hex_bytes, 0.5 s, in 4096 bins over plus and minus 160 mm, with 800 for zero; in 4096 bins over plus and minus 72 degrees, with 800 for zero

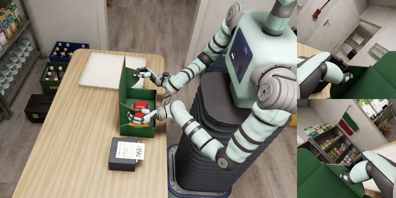R -13 735 827, -96 0 -27, -27 0 96, 0, tips 13 36 103, 14 45 103, 4 46 105. L -20 735 589, -94 0 34, 34 1 94, 0, tips 13 -37 103, 17 -46 102, 2 -46 105. Base. Camera 919, 6 74 67, 100 -8 0

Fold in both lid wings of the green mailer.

6DB70866981D7FF7FFFFF7F68017EF8008008008037EC7F66E18F76647DF8047F4FFF8097F57F08037EE8127F981C7E2800800800
